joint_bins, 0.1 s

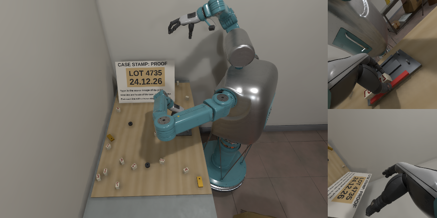R joints 149 3 -70 80 -99 93 -139, 444 66 523, 44 -12 -89, 76 58 30, 96, tips 15 -12 123, 21 106 124, 4 106 125. L joints 100 65 -103 121 121 -78 -96, 325 237 50, -1 -3 -100, 80 59 -3, 22, tips 15 -22 125, 15 -72 125, 6 -44 73. Torso joints 217. Base. Camera -33 900 925, 41 -57 -72, -82 -57 -1

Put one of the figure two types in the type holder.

128 128 128 128 128 128 128 255 128 128 128 128 128 128 128 128 128 130 129 130 129 130 126 130 57 128 128 128 128 128 128 128 129 129 128 128 128 128
